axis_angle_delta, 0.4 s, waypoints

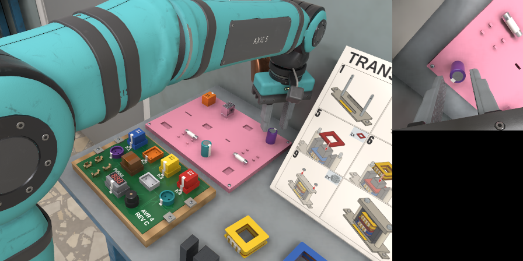R 688 54 63, 0 0 -100, -84 54 0, 33. Camera 116 -242 541, 57 52 -63, 70 -71 4

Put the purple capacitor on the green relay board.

position: 0.0 0.1 -2.7
